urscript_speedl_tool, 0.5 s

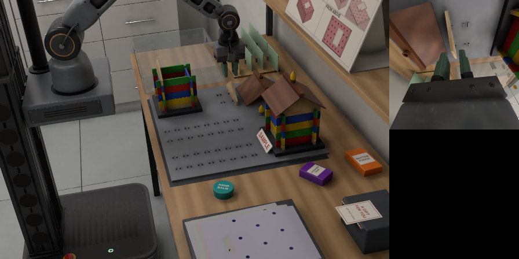R 64 783 1589, 0 100 0, -98 0 -20, 22. Base. Camera 890, -4 53 84, 100 7 0

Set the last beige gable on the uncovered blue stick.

speedl(in_tool([0.001, -0.006, 0.013, 0.00, 0.00, 0.00]), a=5)
rq_move(194)
set_base([0.000, 0.000, 0.000])
